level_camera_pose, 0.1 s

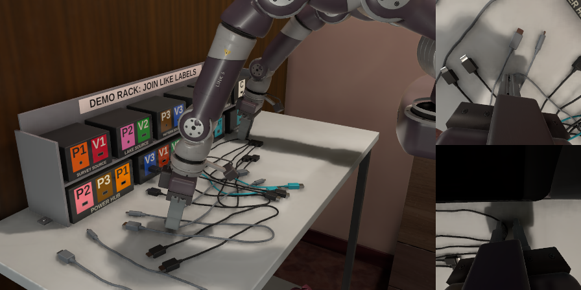R 85 475 1264, -22 97 9, 38 1 92, 22. L -89 470 740, -24 97 2, 4 -1 100, 3. Base. Camera 490, 0 38 93, 100 -1 0
R521619566478597509538501592022 L478618435476597502504499600003 B500500500

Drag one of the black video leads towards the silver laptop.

R521619566478597509538500592022 L478618435476597502504499600000
